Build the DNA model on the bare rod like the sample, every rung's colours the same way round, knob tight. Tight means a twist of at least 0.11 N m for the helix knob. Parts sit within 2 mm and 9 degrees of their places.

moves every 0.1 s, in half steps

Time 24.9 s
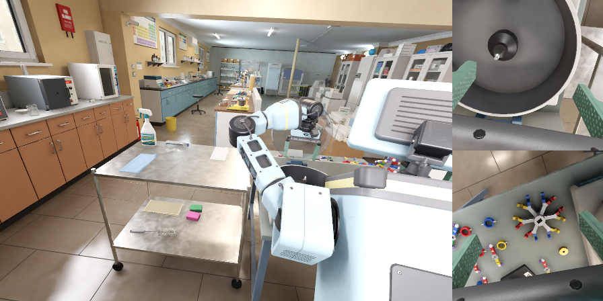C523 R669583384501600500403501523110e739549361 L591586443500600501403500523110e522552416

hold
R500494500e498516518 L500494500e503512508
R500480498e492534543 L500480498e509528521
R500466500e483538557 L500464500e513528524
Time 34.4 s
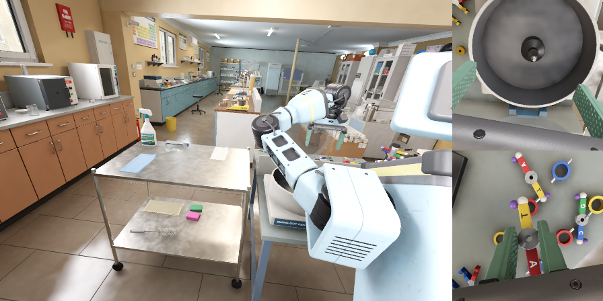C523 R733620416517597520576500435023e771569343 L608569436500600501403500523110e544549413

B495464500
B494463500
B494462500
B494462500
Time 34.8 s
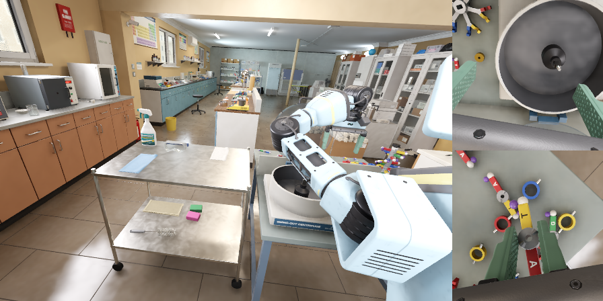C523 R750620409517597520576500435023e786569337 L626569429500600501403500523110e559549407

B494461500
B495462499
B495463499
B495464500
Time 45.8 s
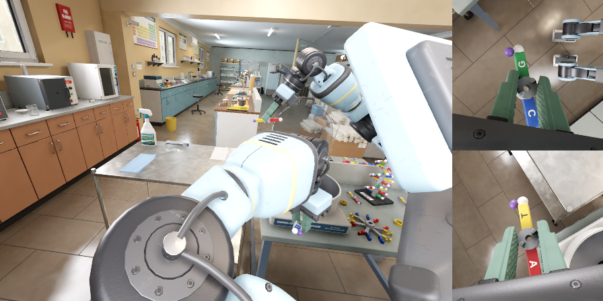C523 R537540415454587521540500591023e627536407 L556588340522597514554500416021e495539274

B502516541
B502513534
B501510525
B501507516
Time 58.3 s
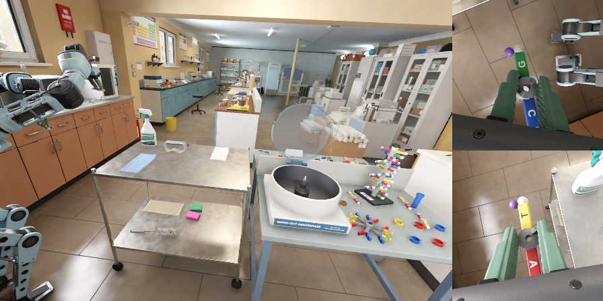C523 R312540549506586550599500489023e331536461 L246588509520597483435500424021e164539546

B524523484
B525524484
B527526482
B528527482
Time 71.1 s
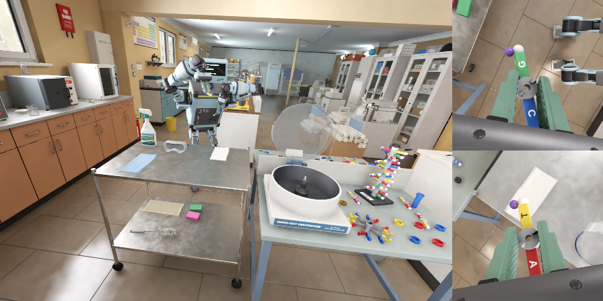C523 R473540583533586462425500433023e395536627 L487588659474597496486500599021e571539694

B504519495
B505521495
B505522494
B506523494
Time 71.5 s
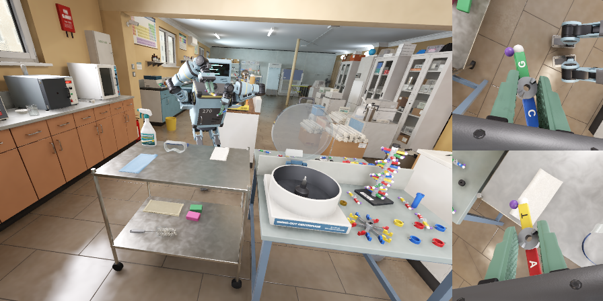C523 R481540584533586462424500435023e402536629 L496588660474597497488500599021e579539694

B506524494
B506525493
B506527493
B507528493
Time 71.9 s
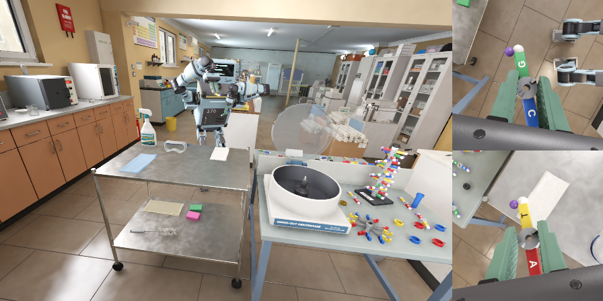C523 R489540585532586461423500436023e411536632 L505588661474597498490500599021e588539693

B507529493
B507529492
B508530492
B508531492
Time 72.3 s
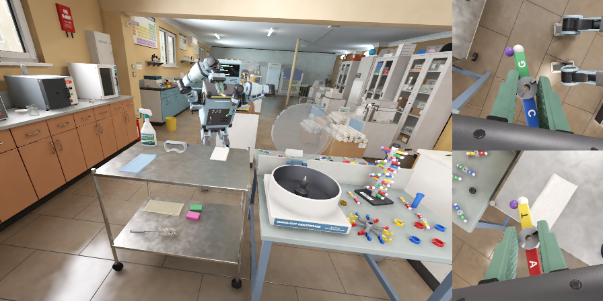C523 R498540586531586460421500438023e421536635 L516588661474597498492500600021e600539691

B508532491
B508533491
B509534491
B509535491
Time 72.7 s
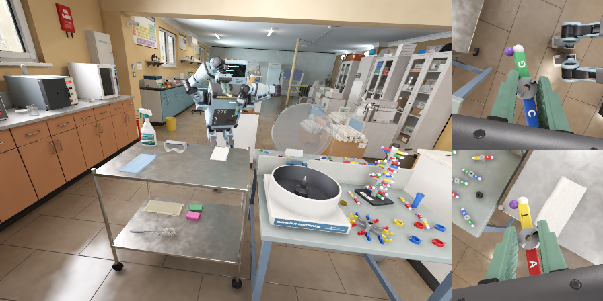C523 R508540587530586460420500440023e433536638 L529588661474597499495500600021e613539690

B509536491
B509537491
B509537490
B509537490
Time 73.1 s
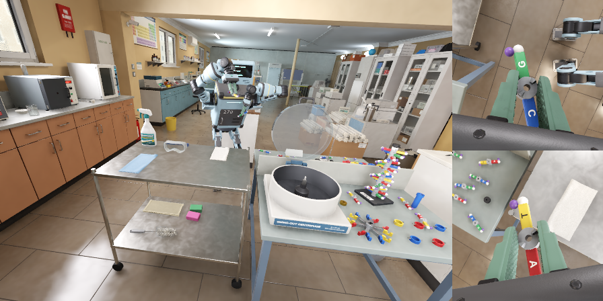C523 R520540588529586459418500443023e446536640 L543588661474597500498500600021e628539687

B509538490
B510539490
B510540490
B510540490
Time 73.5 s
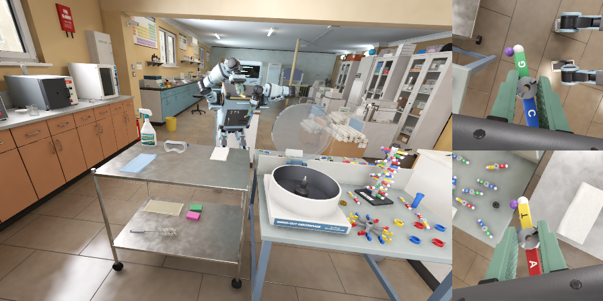C523 R533540588527586458416500445023e460536643 L557588661474597500501500600021e643539684

B510539489
B510540489
B510541489
B510542489
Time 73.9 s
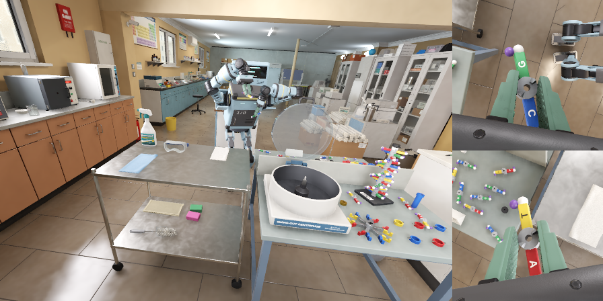C523 R545540588526586457415500448023e474536645 L572588660474597501504500600021e658539681

B511541489
B511541490
B510541490
B510542489
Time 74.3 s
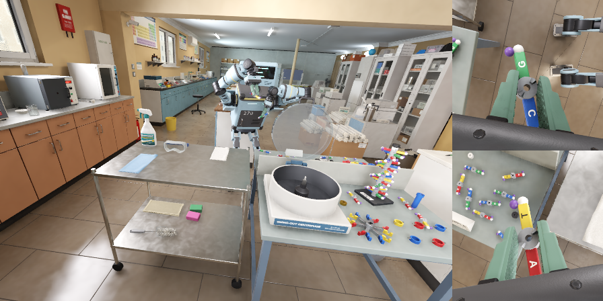C523 R558540588525587456413500451023e489536647 L588588659474597502507500600021e675539677

B510542489
B511542489
B511542489
B511541489
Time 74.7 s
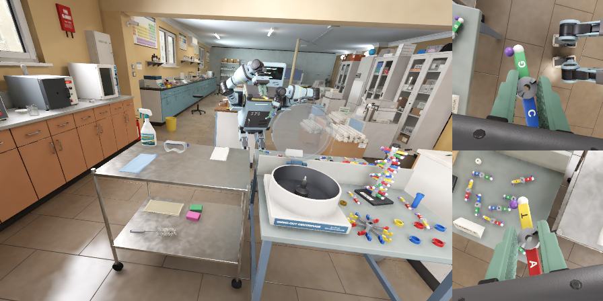C523 R572540587523587455411500454023e505536648 L603588657474597503511500599021e691539672

B510541489
B510541489
B510542489
B510541489
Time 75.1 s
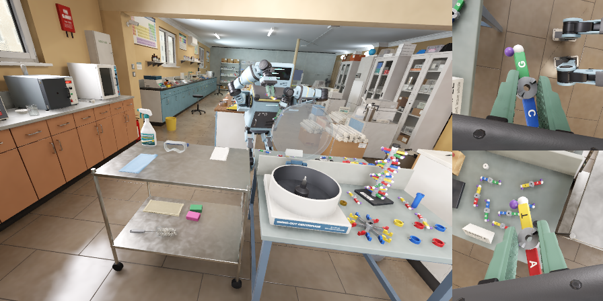C523 R585540586522586455410500456023e519536649 L619588655474597504514500599021e706539666

B510541489
B510540490
B510540490
B510540490
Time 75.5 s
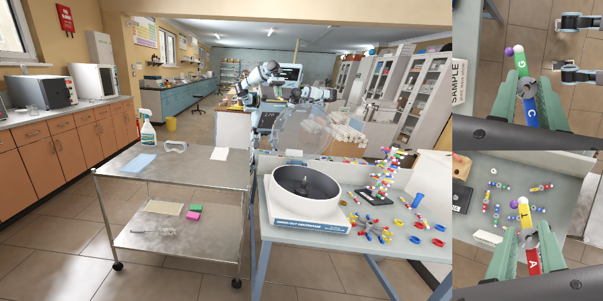C523 R597540584520586454409500459023e534536650 L633588652474597504517500599021e722539661

B510539490
B510539490
B510538490
B509538490
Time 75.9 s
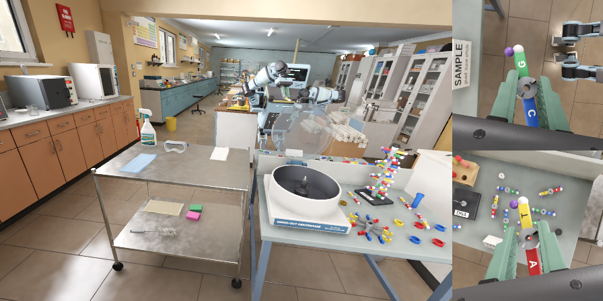C523 R609540582519586453407500462023e549536649 L648588648475597505520500598021e736539655

B509537490
B509536490
B509536491
B509535491
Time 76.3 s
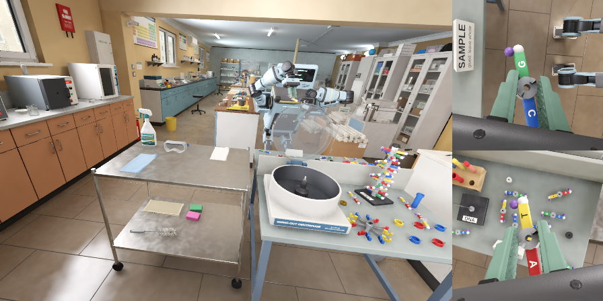C523 R621540580518586453406500465023e562536649 L661588645475597506523500597021e749539649

B509534491
B508533491
B508532492
B508531492
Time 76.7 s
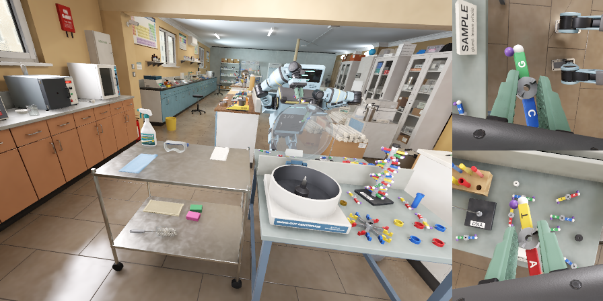C523 R631540577516586452406500467023e574536648 L673588642475597507525500597021e762539643

B507530492
B507530492
B507529492
B507528493
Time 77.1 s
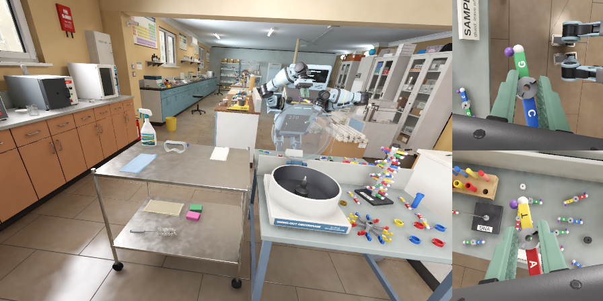C523 R638540575515586452405500469023e585536647 L682588639475597507527500596021e772539638

B507526493
B507526493
B506524494
B505523494
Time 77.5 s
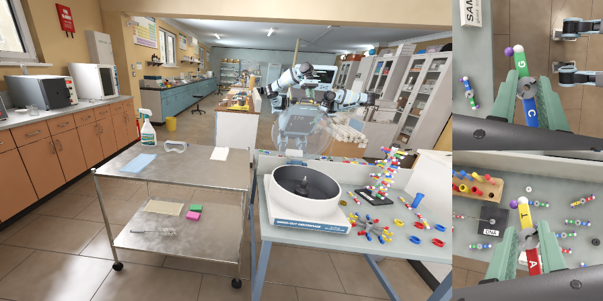C523 R647540573514587452404500471023e594536646 L692588635475597508529500596021e781539633

B505522494
B505521495
B505520495
B505518495
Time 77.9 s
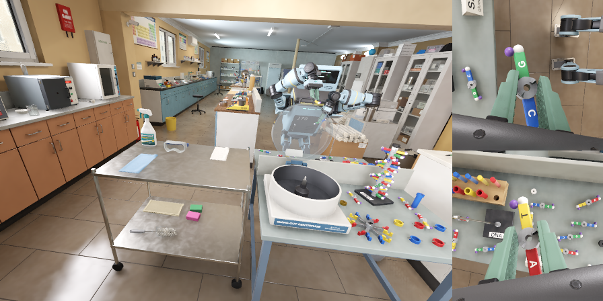C523 R653540571513587452404500473023e602536645 L698588633475597508531500595021e789539629

B504517495
B504516496
B503515497
B503513497
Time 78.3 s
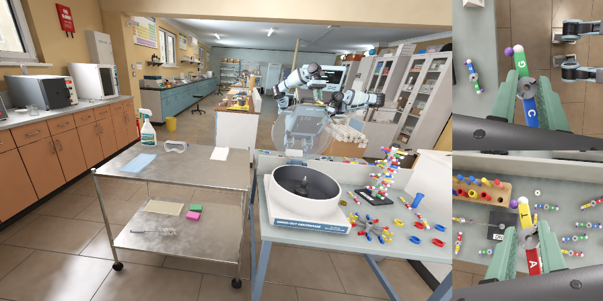C523 R658540570513586452403500474023e608536644 L704588631475597508532500595021e794539626

B503512497
B503511497
B502509497
B502508498
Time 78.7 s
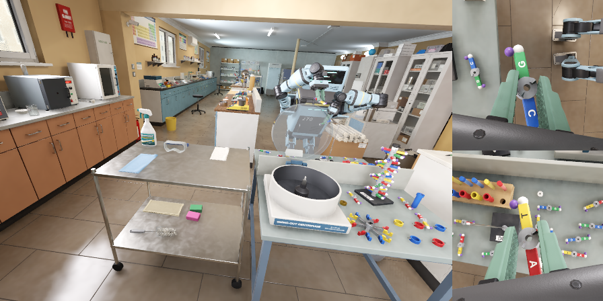C523 R661540569512587451403500475023e611536644 L708588630475597509533500594021e798539624

B502506498
B501505499
B501504499
hold
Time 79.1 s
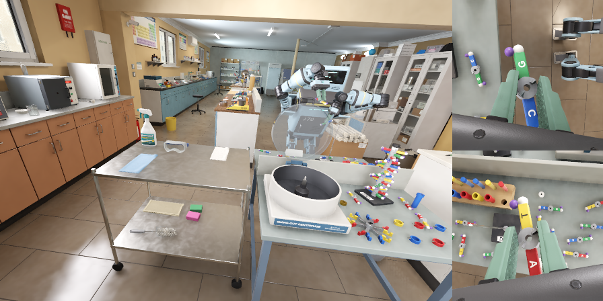C523 R663540568512587451403500475023e613536643 L710588629476597509533500594021e800539622

B500501499
hold
hold
hold
hold
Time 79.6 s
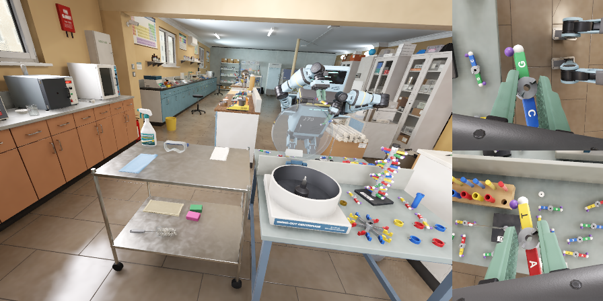C523 R663540568512586451403500475023e614536643 L710588629476597509533500594021e800539622

hold
B503500500
B513502500
B528505500
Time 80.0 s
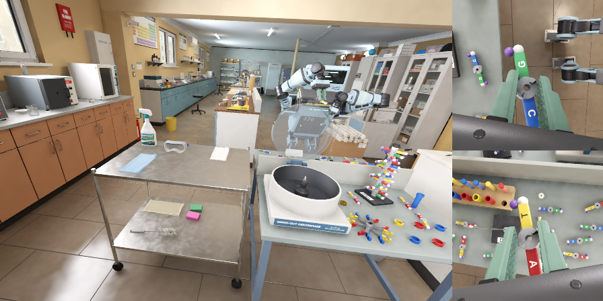C523 R663539566512586451403500475023e614536641 L710588627476597508533501594021e800539620

B543507499
B551508499
B552508500
B546507500
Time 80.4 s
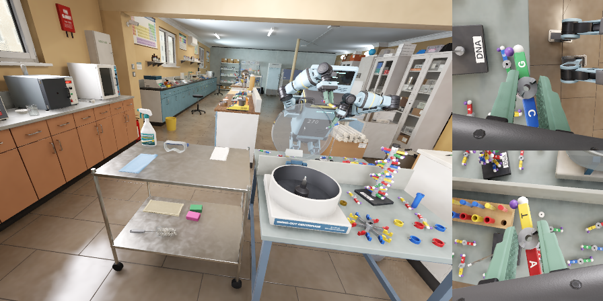C523 R664540543512587452403500475023e615536621 L711588604476597509533500594021e801539600

B533505500
B516503500
hold
hold
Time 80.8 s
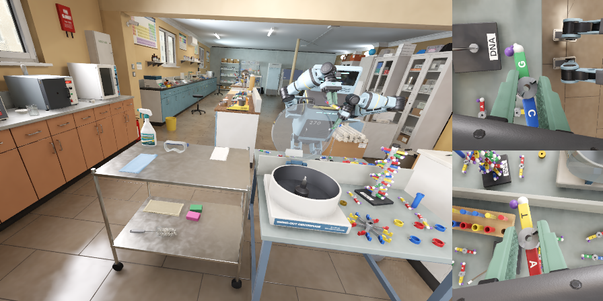C523 R665540536512587452403500475023e616536612 L712588597476597509533500594021e802539591

hold
hold
hold
hold
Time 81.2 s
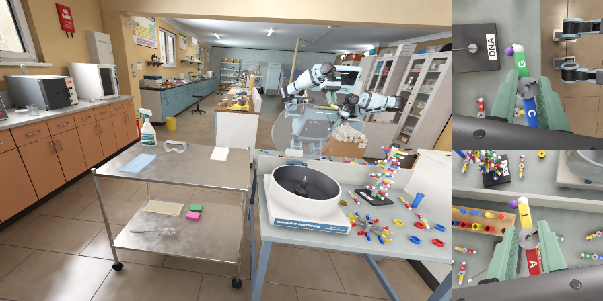C523 R665540537512587451403500475023e615536613 L712588598476597509533500594021e802539591

hold
L495476480503500508500
L490450459506500515500
L484428440510498527500
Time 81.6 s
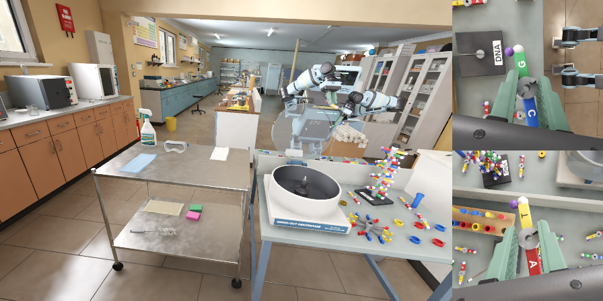C523 R665540537512586451403500475023e616536612 L711583594470595511533500594021e803540591

L479422434513498537500
L473432437514502543500
L469452448514508543500
L466476458512512533500
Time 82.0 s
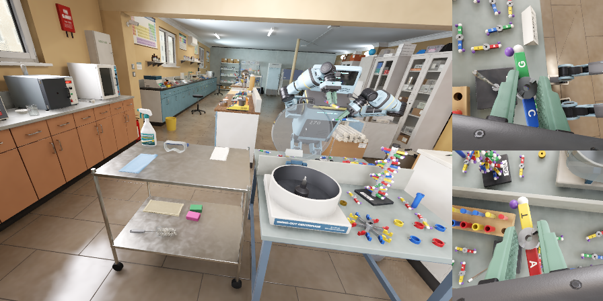C523 R665540537512586451403500475023e616536612 L706569581445581521536500593021e806548589

L469494468509512521500e480530487
L479500483503508510500e483512492
Le496502499
hold
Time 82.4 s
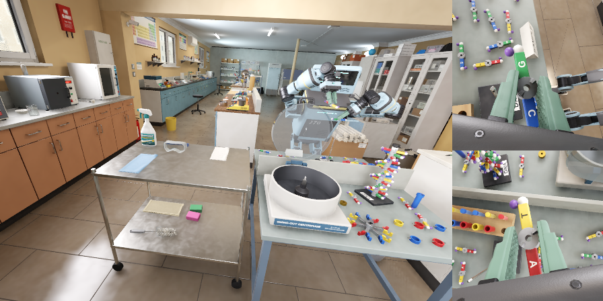C523 R665540537512586451403500475023e616536612 L701568577439575527541500591021e803551588

hold
L496500486
L490500473
L487502465
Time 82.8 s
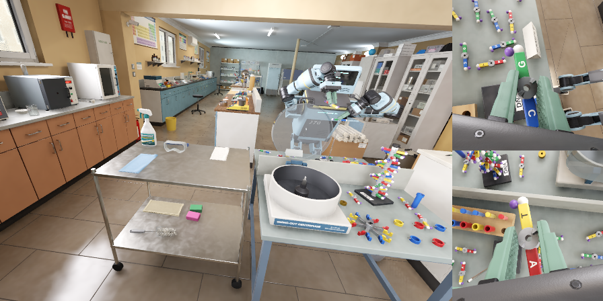C523 R665540537512587451403500475023e615536612 L700568573439575527541500591021e801552587

L489502465
L493502475500502500500
L494502483
L497504492
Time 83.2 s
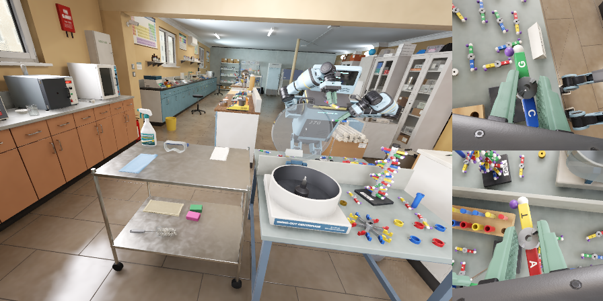C523 R665540537512587451403500475023e615536612 L699568568440575528542500591021e797552586

L499506496
L500508500
L500510500
L500514500
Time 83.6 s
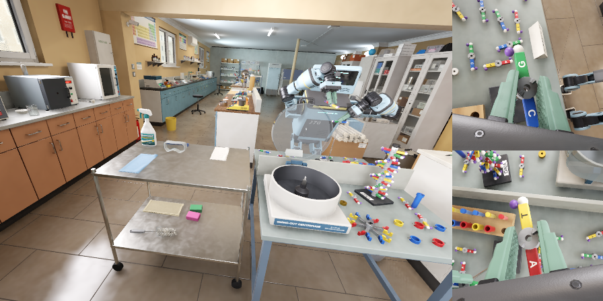C523 R665540537512586451403500475023e615536612 L698570568440575528542500591021e797553586

L500514500
L500508500
hold
L500500500
hold
L500504500
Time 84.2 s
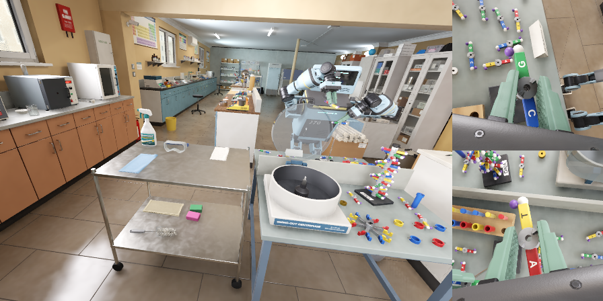C523 R665540537512587451403500475023e615536612 L698572568440575528542500591021e797554586

L500528500
L502556500
L502584500
L500602500e518546500
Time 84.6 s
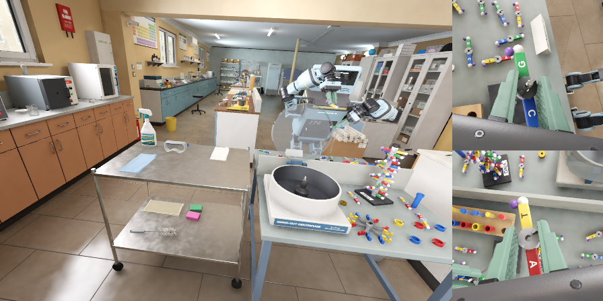C523 R665540537512586451403500475023e615536612 L699580568440575528542500591021e799560585

L500612502
L500612502
L500612502
L502612502
